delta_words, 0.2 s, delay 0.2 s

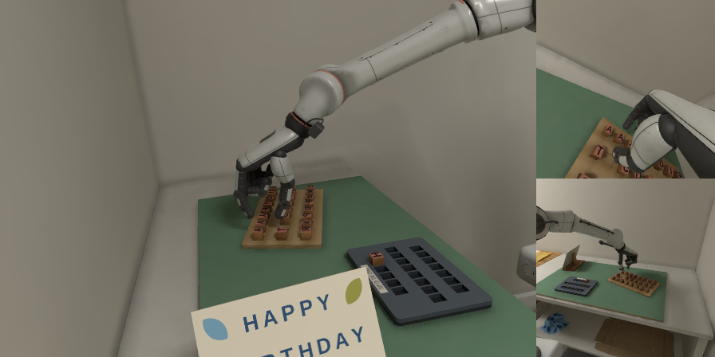R -40 357 789, -4 100 1, -99 -4 14, 25, tips 21 34 177, 21 100 178, 9 61 105, -14 57 94, -30 55 84. Base. Camera 431, -3 34 94, 100 9 0

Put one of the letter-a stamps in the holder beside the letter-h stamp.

R left 6 down 6 away 3 tipaway 0 close 7t500505500i500494500m500500500r500500499l500500500 B500500500
